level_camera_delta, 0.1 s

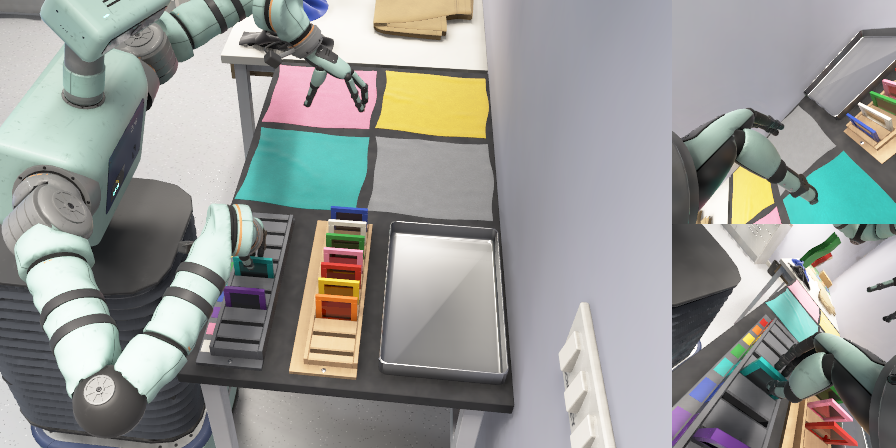R -148 898 841, 4 100 4, 19 -5 98, 16, tips 13 25 104, 18 53 105, 3 54 105. L -5 740 1079, 0 100 0, -99 0 11, 81, tips 13 10 103, 18 -89 104, 3 -90 105. Base. Camera 973, 0 70 72, 100 0 0

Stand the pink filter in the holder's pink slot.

R500498500500500500499t500499500i500500500m500500500 L500500500 B500500500
